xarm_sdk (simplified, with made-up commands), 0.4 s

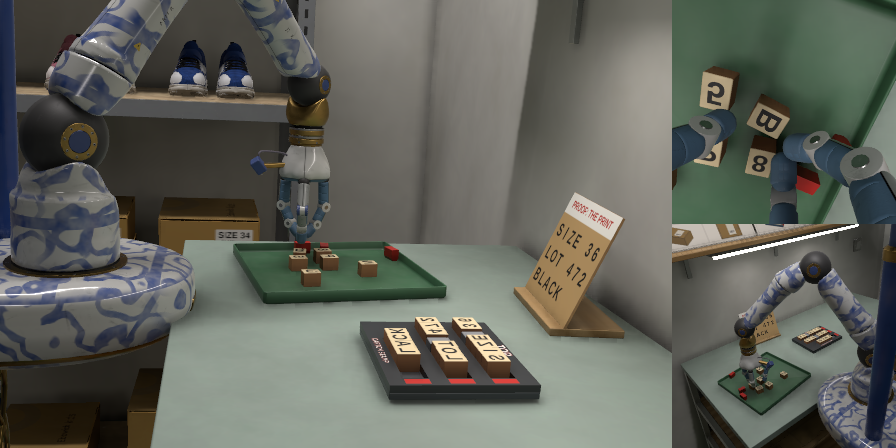R 407 278 60, 0 -1 -100, 12 99 -1, 24, tips 0 -44 146, 7 4 146, -8 4 147. Base. Camera 259 -1115 372, 14 97 -21, 99 -14 5
arm.set_servo_cartesian([406.6, 278.3, 59.8, -179.6, -0.2, 172.9])
arm.set_gripper_position(146)
arm.move_thumb(0.0, -43.6, 146.5)
arm.move_index(7.0, 4.2, 146.3)
arm.move_middle(-7.7, 4.2, 146.5)
base.move(0.0, 0.0, 0.0)

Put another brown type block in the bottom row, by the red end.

arm.set_servo_cartesian([406.0, 282.9, 55.1, -179.8, -0.1, 173.1])
arm.set_gripper_position(140)
arm.move_thumb(0.0, -43.5, 146.5)
arm.move_index(6.2, 4.1, 145.9)
arm.move_middle(-7.3, 3.9, 146.1)
